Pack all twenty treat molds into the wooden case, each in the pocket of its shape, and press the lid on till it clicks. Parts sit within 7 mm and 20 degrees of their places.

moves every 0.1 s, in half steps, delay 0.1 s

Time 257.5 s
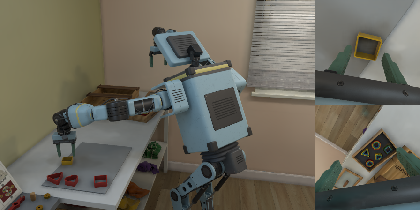C520 R502609739499600500422499437110e565590765 L382697592500600500401500488061e454625572

L500508500
L501516497
L501522497
L500524500
L500520500
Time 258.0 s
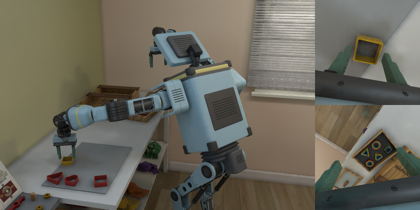C520 R502609739499600500422499437110e565590765 L382700592500600500401500488061e454625573

L500514500
hold
L500502500
hold
hold
L500498500500500500485
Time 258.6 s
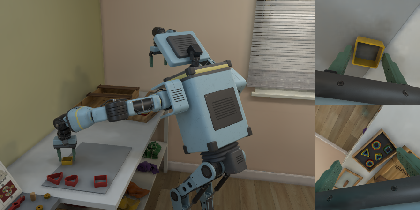C520 R502609739499600500422499437110e565590765 L382703592500600500401500488061e453626573

hold
L500500500
hold
L500498500
L500486500
L500470500
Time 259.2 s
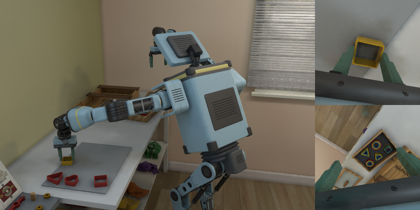C520 R502609739499600500422499437110e565590765 L382702592500600500401500488051e453626573

L504452505e509496490
L510440518500502500500e515496487
L527444544500506500500
L544458568500508500500
L551478582500508500500
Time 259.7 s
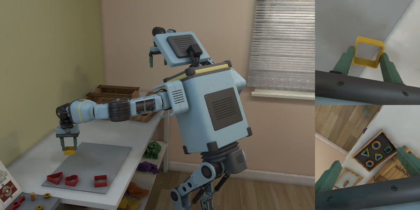C520 R502609738499600500422500437110e565590765 L386689599500600500400500491051e456624570

L556490591502508499500
L558498592501508497500
L556500593501508497500
L556500593502510499500
L556500593500510500500
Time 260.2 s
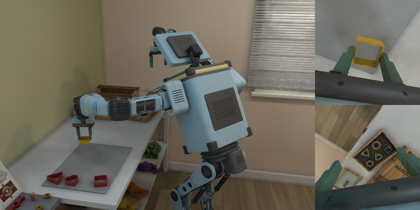C520 R502609739499600500422500437110e565591765 L401687624500600500400500499051e457623570

L555500594500508500500
L553500594502508499500
L551500595501508497500
L549502595499508498500
L551502597500508500500
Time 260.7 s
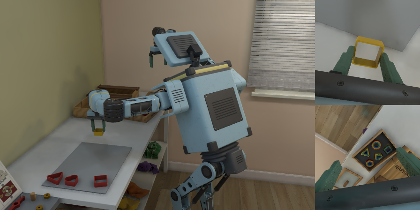C520 R502609739499600500422500437110e565591765 L416687650500600500400500507051e449628578

L549500595500508500500
L547500596500508500500e458532575
L545500597500510500500e462528580
L543498597502510499500e467532589
L543502597502508499500e472532594
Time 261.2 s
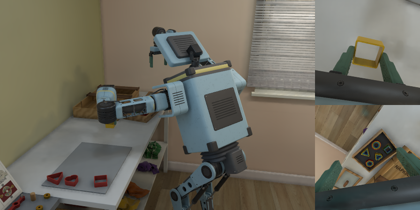C520 R502609739499600500422500437110e565591765 L428687677500600500401500516051e437637598

L541502598500508500500
L540500600500508500500
L539500599500508500500
L540500600502508499500
L536500600502508499500
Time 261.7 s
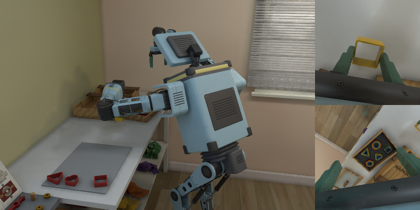C520 R502609739499600500422500437110e565590765 L439687704500600499403500523051e431645626

L536500600501508502500e511504602
L536500602501510502500e519498606
L534500602500510500500e526498603
L532504601502508499500e531498599
L532506601503508501500
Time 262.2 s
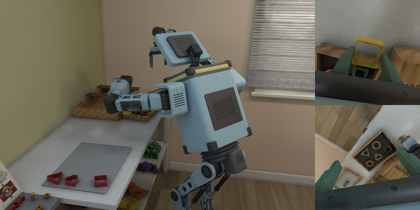C520 R502609739499600500422500437110e565590765 L449687732500600499405501531051e435646655

L528510590503508501500
L526514578502508499500
L518518553500506500500
L508518531501504502500
L502512512
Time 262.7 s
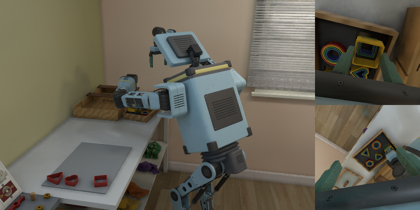C520 R502609739499600500422500437110e565591764 L455691753500600499407500537051e445646677

hold
hold
hold
L500508500
L502514499500498500500
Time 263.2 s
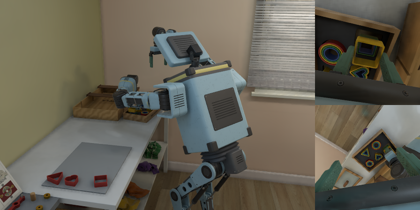C520 R502609739499600500422499437110e565591765 L455692754500600500407500538051e446647678

L502514499
L500514500
L500512500
L500512500
L500516500
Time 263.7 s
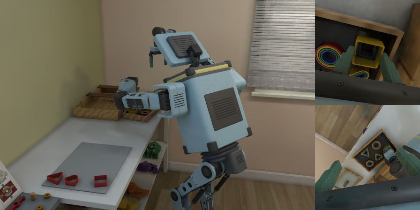C520 R502609739499600500422499437110e565591765 L455696754500600500407500537051e446649678

L499520498
L499522498
L500522500
L500514500
hold
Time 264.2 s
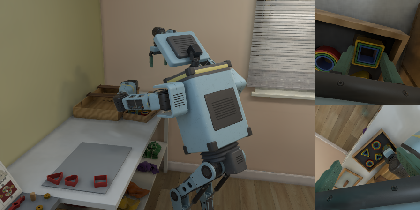C520 R502609739499600500422499437110e565591765 L455701754500600500407500537051e447652677

hold
L500502500500500500513
hold
hold
hold
L500490500
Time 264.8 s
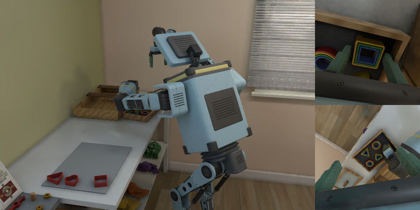C520 R502609739499600500422500437110e565591765 L455701754500600500407500537064e447652677

L500476500
L499460496
L497446486
L495448460500496500500e473472469
L488460426500492500500e458482438
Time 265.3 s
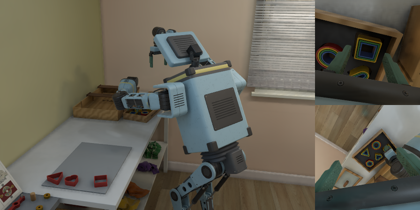C520 R502609739499600500422499437110e565591765 L455693752500600500407500537064e445649676

L484476402499492498500
L483490392499492498500
L483498392498492501500
L483500387497492499500
L484500389499492498500
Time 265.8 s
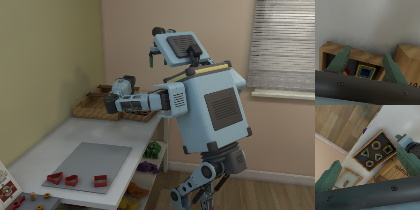C520 R502609739499600500422499437110e565591765 L451687727499600501405499530064e434647653

L483500387499490498500
L485502387497492499500
L484500389497492499500
L484500389500492500500
L484500389500492500500
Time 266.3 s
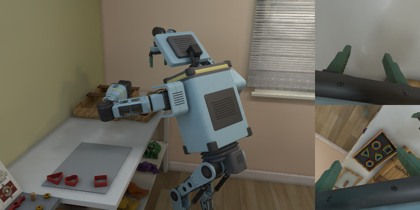C520 R502609739499600500422499437110e565591765 L448687696500600500403500522064e431646623

L486500389497492499500
L486500389497492499500
L487500391500490500500
L487500391500490500500
L486500389500492500500
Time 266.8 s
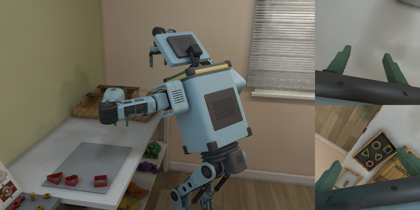C520 R502609739499600500422499437110e565591765 L444687666500600500401500514064e441634589

L486500389500492500500e586440406
L486498389499492498500e593448414
L487498391499492498500e596452428
L488500388498492501500e599454437
L488500390498492501500e597462449
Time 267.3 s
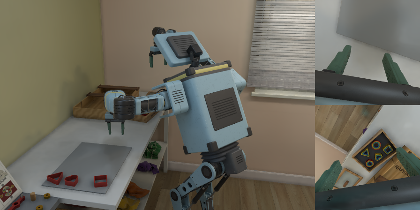C520 R502609739499600500422499437110e565591765 L441687635500600500400500507064e466618564

L488500390500490500500e594470460
L488500388500490500500e590476468
L488498388498492501500e582482475
L490498389498492501500e572488482
L491500391498492501500e563492487
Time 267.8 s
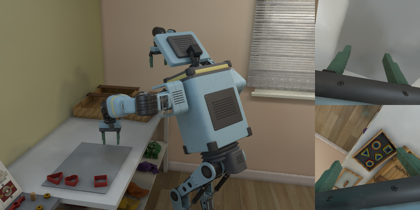C520 R502609739499600500422499437110e565590765 L438687605500600500400500498064e491610553

L490500389500492500500e556498490
L490500387500492500500e548502492
L490500387498492501500e538504494
L491504391498492501500e526508496
L491508391498492501500e515514495
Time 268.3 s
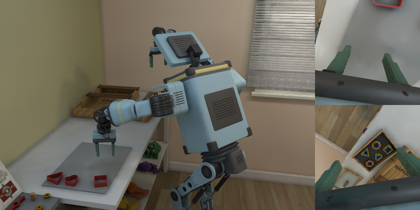C520 R502609739499600500422499437110e565591765 L436687574500600500400500491064e506610551

L492518399500492500500
L493528410500492500500
L494534432498492501500
L497534465498494501500
L498524488
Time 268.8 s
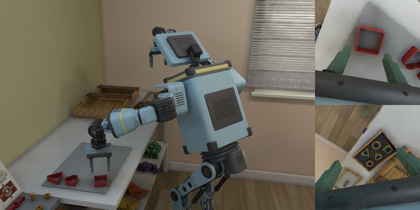C520 R502609738499600500422499437110e565590765 L435693548500600501401500483064e508615549

L499510496
hold
hold
L501510502500500500505
L501520502
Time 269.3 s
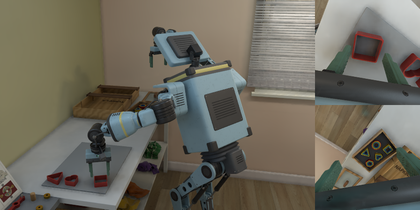C520 R502609739499600500422499437110e565590765 L434696547500600500402500482064e507616549

L501526502
L501526502
L500520500
L500514500
hold
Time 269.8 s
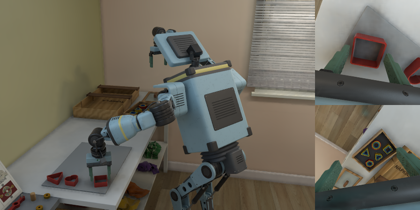C520 R502609739499600500422499437110e565590765 L434702547500600500402500482069e506619549

L500502500
hold
hold
L500500500500500500485
hold
hold
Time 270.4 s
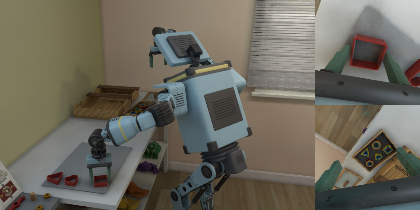C520 R502609739499600500422499437110e565590765 L435703547500600500402500482061e506619549

hold
L500492500
L500476500
L501458504
L502442512500502500500
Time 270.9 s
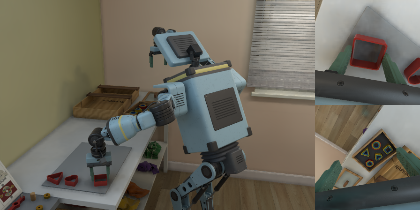C520 R502609739499600500422500437110e565590765 L434701547500600500402500482060e506618549

L501440535500504500500e512476504
L506452568499506498500e508478504
L508470592499508498500
L508484605500508500500
L507496609502508499500
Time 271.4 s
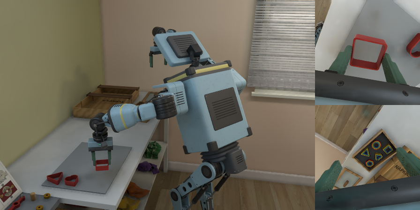C520 R502609738499600500422500437110e565590765 L435688561500600499401500486060e508611550

L508500611502510499500
L510500611502510499500e464500506
L509500609502508499500e456504506
L508500611502508499500e444504510
L510500611502508499500e434506516
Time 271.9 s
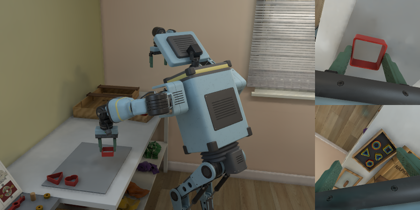C520 R502609739499600500422500437110e565591765 L437687591500600500400500495060e499609552

L510502611500508500500e426512518
L509502609500508500500e419518523
L511500608502508499500e415522530
L512500610502508499500e408530539
L512500610500508500500e403538549
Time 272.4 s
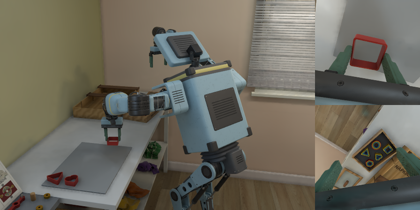C520 R502609739499600500422500437110e565590765 L440687621500600500400500502060e478613558

L511500608500508500500e402548560
L512502610500508500500
L512500612502510499500
L513502609502510499500
L513502609500508500500
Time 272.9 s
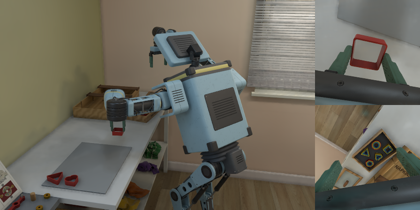C520 R502609739499600500422500437110e565590765 L443687652500600500401500510060e451626576

L513500609500508500500
L514500611501508502500
L515500609501508502500
L515500609502508499500
L515500609502510499500
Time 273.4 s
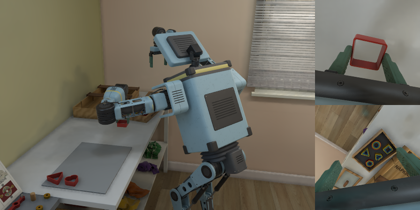C520 R502609739499600500422500437110e565590765 L446687682500600499402500518060e434642607

L515502609500510500500e490522615
L516502611500508500500e498514614
L515500609501508502500e506508612
L517500606501508502500
L517500608503508501500
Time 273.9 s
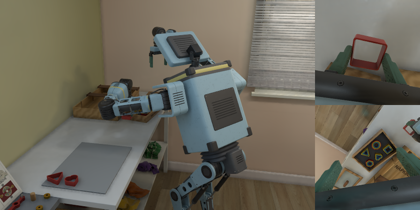C520 R502609739499600500422500437110e565591765 L450687713500600499403501526060e432648640

L516500611502508499500
L515504609502508499500
L515508602503510501500
L513512595503510501500
L510518573501508502500
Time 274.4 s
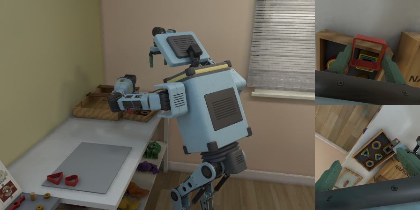C520 R502609739499600500422500437110e565591764 L454688742500600500406501534060e440648668

L506522544
L503516522502502499500
L499508509
L498502501
hold
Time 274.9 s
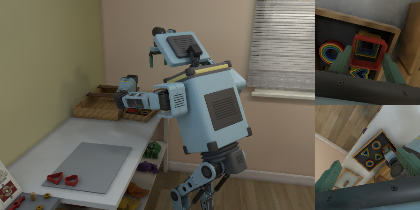C520 R502609739499600500422500437110e565591764 L455692754500600500407500538060e446648678

hold
L499506498
L501512497
L501514497
L500514500
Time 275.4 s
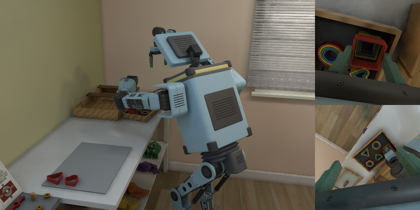C520 R502609739499600500422499437110e565591765 L455694753500600500407500538060e446649678

L500514500
L500514500
L500516500
L500518500
L500514500
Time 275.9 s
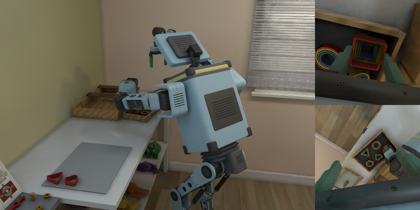C520 R502609739499600500422499437110e565591765 L455698753500600500407500538060e447651678

L500512500
L500512500
L500514500
hold
L500502500
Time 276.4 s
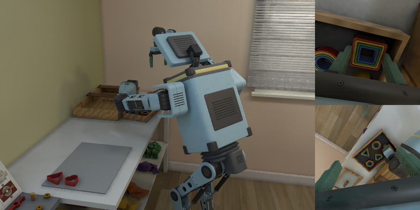C520 R502609739499600500422499437110e565591765 L455701754500600500407500538060e447653677

hold
hold
L500502500500500500510
L500502500500500500505
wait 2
L500490500e498488501
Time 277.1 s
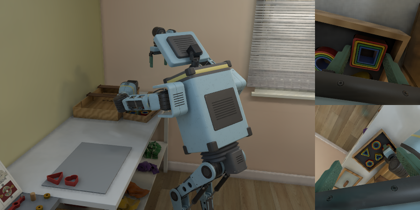C520 R502609739499600500422499437110e565591765 L455701753500600500407500538065e447653677

L500476500
L499460496
L496450487
L489448466500498500500
L482460432
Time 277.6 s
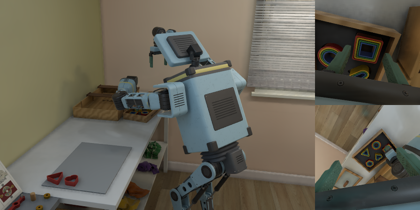C520 R502609739499600500422499437110e565590765 L455692751500600500407500537065e445649676

L473474408500496500500
L470488398499496498500
L469496396499496498500e461496403
L471500396
L471500396498496501500
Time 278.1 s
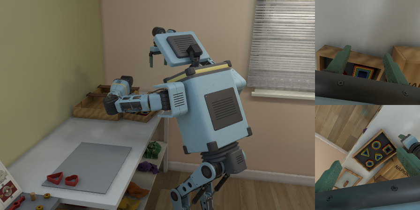C520 R502609739499600500422499437110e565591765 L448687726500600501406500534065e435648654

L469500394
L469500394499498498500
L471502394499496498500
L469500396
L469500396498496501500
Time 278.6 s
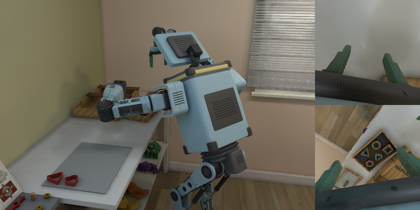C520 R502609739499600500422499437110e565591765 L440687696500600500405500531065e431646624

L469500396
L471500396499496498500
L470500398
L469500396500496500500
L469500394
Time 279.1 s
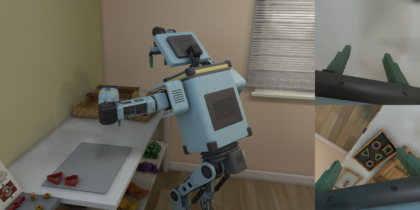C520 R502609739499600500422499437110e565591765 L432687668500600500404500528065e439637594

L469498396500498500500
L471498396500496500500e562452427
L471500396498496501500
L470500398500496500500
L469500396
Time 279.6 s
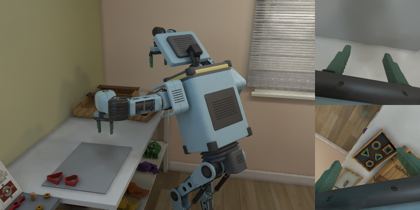C520 R502609739499600500422499437110e565590765 L424687639500600500403500525065e455623571

L469500396500496500500
L469500394498496501500e552480468
L469500396498496501500
L469500396
L469498396500496500500
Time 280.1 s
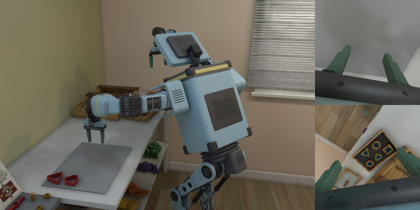C520 R502609739499600500422499437110e565591765 L416687610500600500402500522065e471615561

L469500396
L471500394498496501500e521500489
L471500396e516506490
L469500396498498501500e510508492
L469502396500496500500e501510497
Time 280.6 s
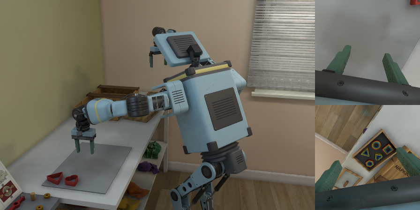C520 R502609739499600500422499437110e565591765 L409687581500600500402500519065e479614557

L469504396500496500500e496512499
L470510398498496501500e486518503
L473520406
L477532419498498501500
L482536441498498501500
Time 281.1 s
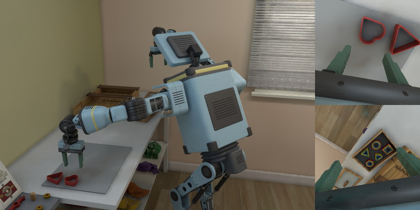C520 R502609739499600500422499437110e565591765 L401690553500600500401500516065e476618557

L489534468
L496524489498498501500
hold
L500502500
hold
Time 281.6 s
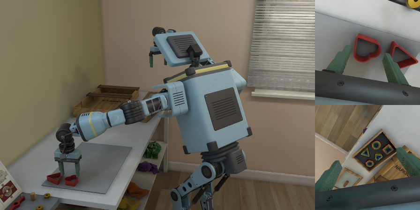C520 R502609739499600500422499437110e565590765 L399697547500600500401500514065e473622559

hold
L500508500
L500516500
L498522501
L498522501
L500518500
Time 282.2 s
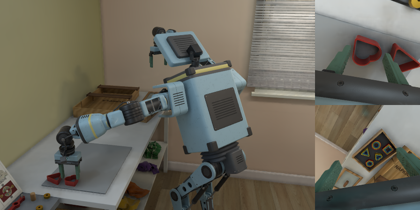C520 R502609739499600500422499437110e565590765 L399701547500600499401500514065e472623559

L502514499
L500508500
hold
hold
hold
L500500500500500500487
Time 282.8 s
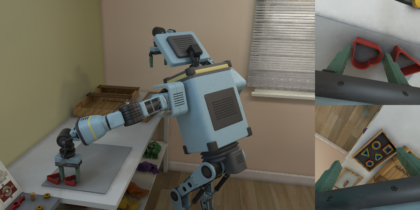C520 R502609739499600500422499437110e565590765 L399703547500600499401500514065e471624559

hold
hold
hold
L500492500
L500478500
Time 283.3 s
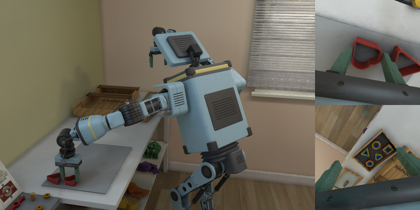C520 R502609739499600500422499437110e565590765 L399703547500600499401500514057e471624559

L501458504
L504442511502498499500
L510440535502496499500
L520454567500494500500
L527470592500492500500
